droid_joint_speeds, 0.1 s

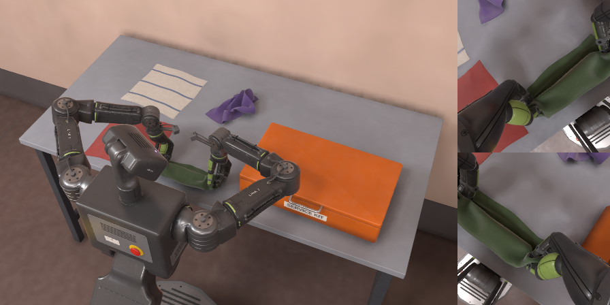R joints 89 31 -96 104 88 -78 70, 397 -56 37, -58 4 -81, 81 11 -57, 0, tips 16 38 125, 21 53 126, 2 47 125, -12 47 121, -27 85 110. L joints 97 46 -106 109 93 -72 59, 399 150 37, -58 -6 -81, -81 11 57, 0, tips 23 -47 121, 15 -61 125, 4 -46 125, -12 -47 122, -28 -49 109. Torso joints 333. Base. Camera -691 -660 1562, 61 29 -74, 41 -91 -2

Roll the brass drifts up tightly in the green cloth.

[0.00, 0.01, 0.00, 0.05, -0.01, 0.00, 0.04, 1.00, 0.000, 0.000, 0.000, 0.000, 0.000, 0.000, 0.000, 0.000, 0.000, 0.000, 0.000, 0.000, 0.000, 0.000, 0.000, 0.00, 0.02, 0.00, 0.06, -0.02, 0.00, 0.04, 1.00, 0.000, 0.000, 0.000, 0.000, 0.000, 0.000, 0.000, 0.000, 0.000, 0.000, 0.000, 0.000, 0.000, 0.000, 0.000, 0.000, 0.000, 0.000, 0.00]
